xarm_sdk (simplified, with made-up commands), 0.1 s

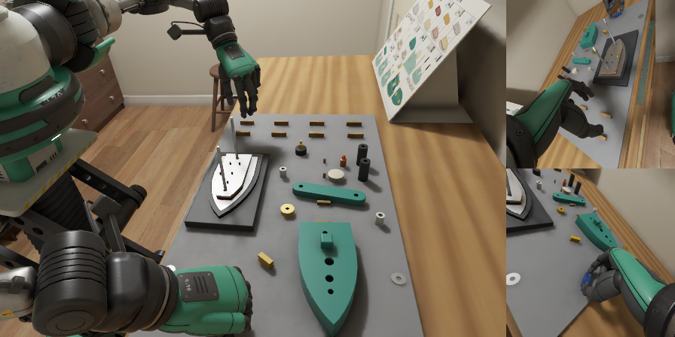R 499 -281 31, -4 9 -99, 87 50 1, 15, tips 15 26 124, 16 68 125, 6 43 71, -10 40 64, -21 39 57. L 424 201 93, 0 0 -100, -68 73 0, 62, tips 15 -8 125, 24 -85 126, 6 -85 126, -10 -41 66, -22 -39 60. Base. Camera 615 -492 442, -19 78 -60, 98 18 -9
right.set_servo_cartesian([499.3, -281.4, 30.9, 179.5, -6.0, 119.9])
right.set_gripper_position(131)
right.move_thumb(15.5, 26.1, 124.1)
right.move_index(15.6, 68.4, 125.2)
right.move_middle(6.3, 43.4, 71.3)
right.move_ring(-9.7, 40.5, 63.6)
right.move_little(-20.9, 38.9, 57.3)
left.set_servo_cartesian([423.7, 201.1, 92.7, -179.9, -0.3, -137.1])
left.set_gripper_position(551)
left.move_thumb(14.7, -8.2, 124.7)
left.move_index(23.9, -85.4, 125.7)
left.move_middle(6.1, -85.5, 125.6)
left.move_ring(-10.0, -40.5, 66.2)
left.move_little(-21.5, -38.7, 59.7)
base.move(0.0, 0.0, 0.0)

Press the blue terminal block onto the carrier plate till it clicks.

right.set_servo_cartesian([498.4, -281.3, 39.0, 179.6, -6.0, 119.9])
right.set_gripper_position(5)
right.move_thumb(17.0, 45.6, 118.6)
right.move_index(18.0, 49.6, 119.5)
right.move_middle(6.3, 43.4, 68.3)
right.move_ring(-9.7, 40.5, 61.5)
right.move_little(-20.0, 38.8, 55.2)
left.set_servo_cartesian([423.5, 201.0, 92.8, -180.0, -0.3, -137.1])
left.move_thumb(14.6, -8.5, 124.8)
left.move_index(23.9, -85.2, 125.7)
left.move_middle(6.1, -85.4, 125.6)
left.move_ring(-10.1, -40.6, 66.0)
left.move_little(-21.0, -38.7, 59.2)
base.move(0.1, -0.1, 0.0)
